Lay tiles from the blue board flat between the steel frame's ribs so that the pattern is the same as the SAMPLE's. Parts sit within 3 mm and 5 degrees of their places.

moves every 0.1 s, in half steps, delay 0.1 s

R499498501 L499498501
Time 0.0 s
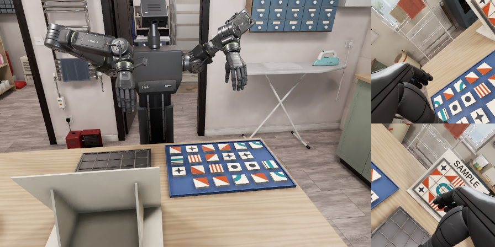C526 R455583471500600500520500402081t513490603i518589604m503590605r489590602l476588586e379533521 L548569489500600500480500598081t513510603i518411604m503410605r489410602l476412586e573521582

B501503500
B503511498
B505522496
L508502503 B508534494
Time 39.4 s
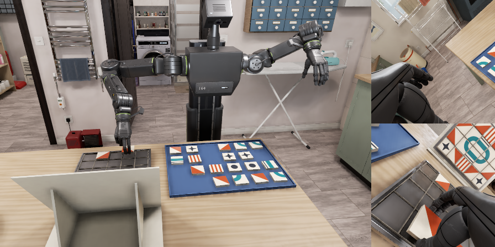C526 R444639485500600500512500401046t512509605i520567605m505567605r491535547l482535543e411578575 L631569504500600500488500599081t513510603i518411604m503410605r489410602l476412586e663540593

hold
R501498501
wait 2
R500514500
R500526500
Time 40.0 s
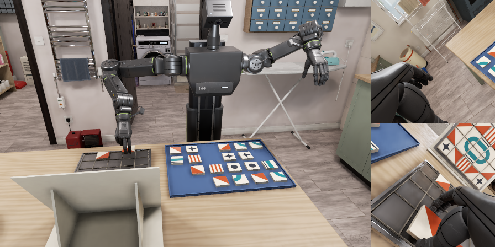C526 R445639485500600500512500401046t512509605i520567605m505567605r491535547l482535543e411578575 L631569504500600500488500599081t513510603i518411604m503410605r489410602l476412586e663540593

R500530500
R501522501
R501512501
hold
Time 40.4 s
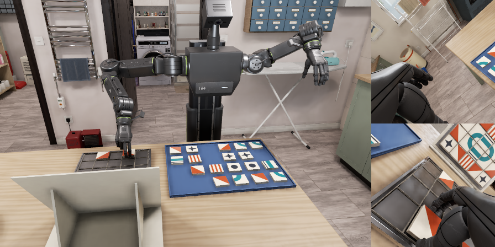C526 R445643485500600500512500401046t512509605i520567605m505567605r491535547l482535543e411578573 L631569504500600500488500599081t513510603i518411604m503410605r489410602l476412586e662540593

hold
hold
Rt499510499i500495500m500496499
R500500503t500503500i500498500m500498500
Rt500499500i500501500m500501500
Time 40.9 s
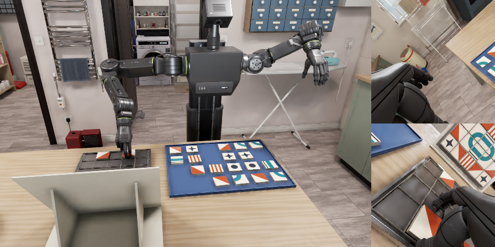C526 R445644485500600500512500401046t512508605i520567605m505567605r491535547l482535543e411578573 L631569504500600500488500599081t513510603i518411604m503410605r489410602l476412586e663540593

R500498503t501499500i500501500m500501500
R501490501t501498500i500502500m500502500
R503478500t500498500i500503500m500502500
R518460493t500495500i500507500m500507500r500500501l500500501
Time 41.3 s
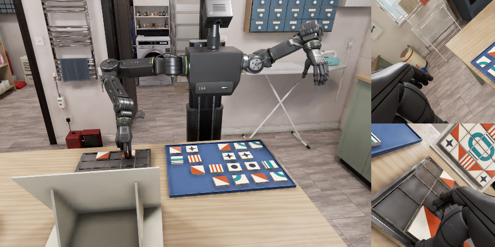C526 R445643485500600500512500401050t512506605i520569605m505569606r491535547l482535543e411578573 L631569504500600500488500599081t513510603i518411604m503410605r489410602l476412586e663540593

R538448484t500492500i500510500m500510500r500498503l501498502
R571450471t500494500r500499505l500498504
R597462461500502500500r500499503l500499503
R620476459r500500502l500500502
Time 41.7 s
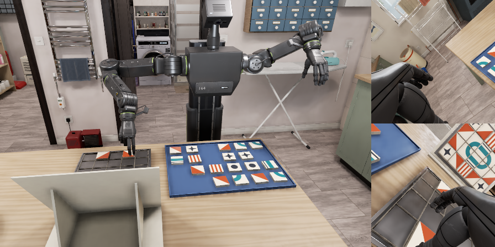C526 R451636482500600500512500401066t512500605i520579605m505578606r491534551l482533546e412577570 L631569504500600500488500599081t513510603i518411604m503410605r489410602l476412586e662540593

R631484464500504500500r500500502l501500501
R637490478l501500501e535468380
R637492495l500500501e543468382
R634496518497502500500r500500502l500500501e543470394
